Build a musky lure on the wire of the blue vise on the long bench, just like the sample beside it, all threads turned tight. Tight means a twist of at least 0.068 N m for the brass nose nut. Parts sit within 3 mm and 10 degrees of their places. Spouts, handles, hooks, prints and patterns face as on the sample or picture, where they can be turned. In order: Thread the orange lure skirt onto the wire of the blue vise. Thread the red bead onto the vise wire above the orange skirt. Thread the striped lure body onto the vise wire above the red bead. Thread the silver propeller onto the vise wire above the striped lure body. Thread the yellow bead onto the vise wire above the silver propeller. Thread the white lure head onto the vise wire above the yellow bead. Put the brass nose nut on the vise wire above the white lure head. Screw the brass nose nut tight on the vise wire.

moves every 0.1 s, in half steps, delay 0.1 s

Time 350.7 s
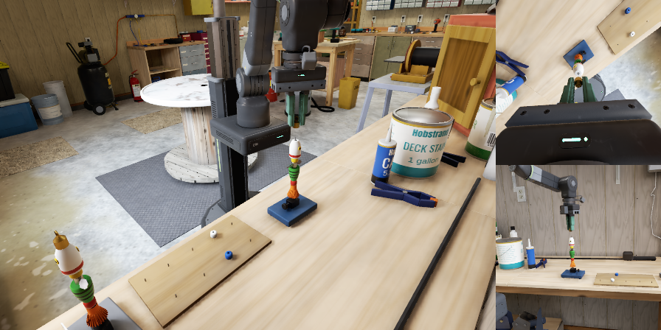C528 R525556408500600500401500485015e516463494

R500524504
R500524504
R500518502
R500514502
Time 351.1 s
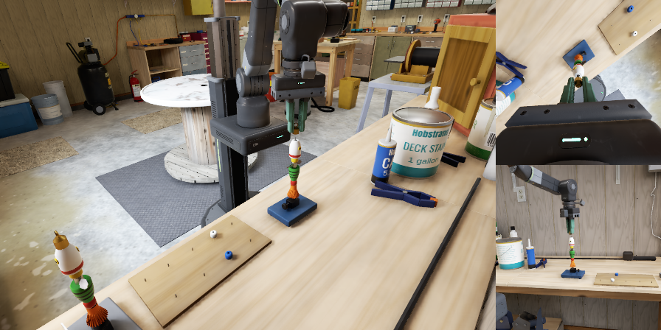C528 R525561409500600500401500485015e517464493

R500510502
R500508502
R500506504
R500504506
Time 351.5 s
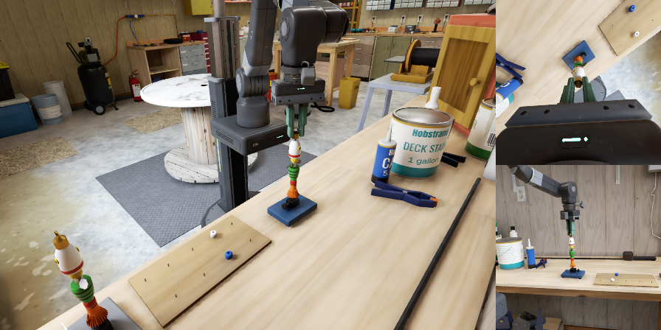C528 R525563408500600500401500485015e517465492

hold
hold
R500504504500546500500
R500504504500592500500
R500504504500614500500
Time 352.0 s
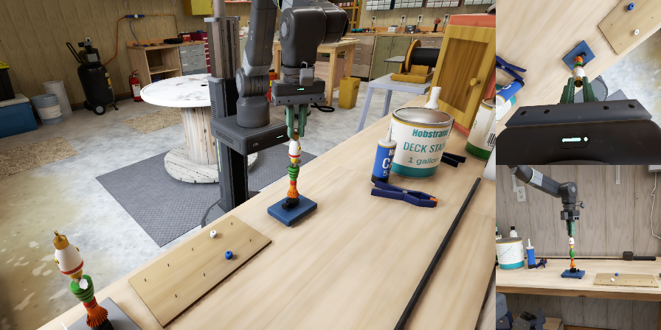C528 R525563408500600500400500507015e517465492

R502504504500616500500
R502504504500616500500
R502506504500614500500
R502506504500614500500
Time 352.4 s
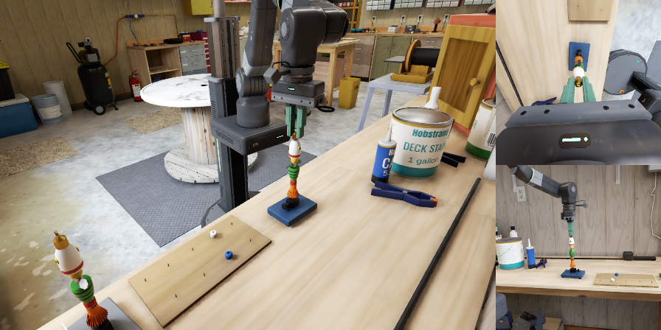C528 R525563408500600500438500579015e517465492

R502506502500616500500
R502506502500616500500
R502506502500616498500
R502506500500616498500
